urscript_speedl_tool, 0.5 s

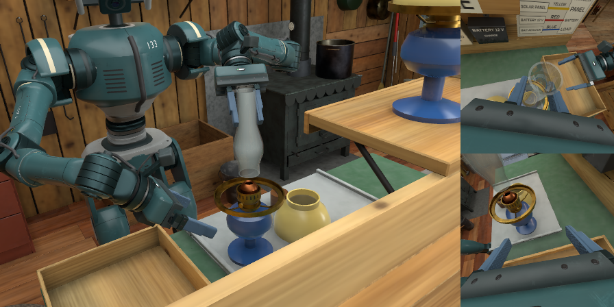R -85 426 634, 67 64 37, 48 0 -87, 110. L 24 282 770, 12 68 -73, -99 -1 -16, 40. Base. Camera 642, -2 42 91, 100 4 0

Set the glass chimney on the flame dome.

speedl(in_tool([0.000, 0.000, 0.000, 0.00, 0.00, 0.00]), a=5) # right
rq_move(0) # right
speedl(in_tool([-0.008, 0.001, 0.007, 0.00, 0.00, 0.00]), a=5) # left
rq_move(253) # left
set_base([0.000, 0.000, 0.000])
